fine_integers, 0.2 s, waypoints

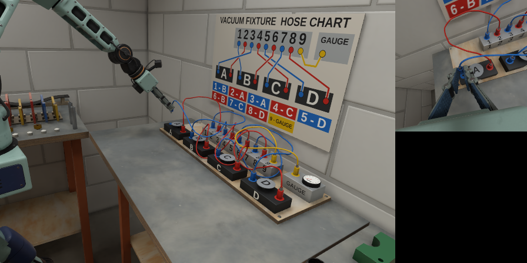R 672 154 979, 67 -14 -73, -25 -97 -5, 14. Base. Camera -4 -705 1287, 66 66 -36, 72 -69 6
67194,15369,97862,28478,-3975,11407,1412,0,0,0

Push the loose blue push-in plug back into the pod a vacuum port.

67651,15817,95562,27944,-3029,12247,0,-9,4,0
